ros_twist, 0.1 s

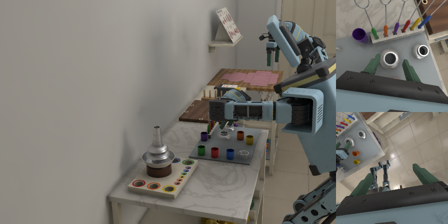R 386 -302 1196, 0 1 -100, 0 -100 -1, 110. L 520 20 886, 51 -11 -85, -22 -98 -1, 61. Base. Camera -382 1779 1676, 56 -76 -34, -81 -58 -4

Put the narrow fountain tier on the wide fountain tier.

right_twist: {linear: {x: 0.000, y: 0.000, z: 0.000}, angular: {x: 0.00, y: 0.00, z: 0.00}}
right_gripper: {position: 0.110}
left_twist: {linear: {x: 0.057, y: -0.013, z: -0.111}, angular: {x: 0.00, y: 0.00, z: 0.00}}
left_gripper: {position: 0.061}
cmd_vel: {linear: {x: 0.000, y: 0.000}, angular: {z: 0.00}}
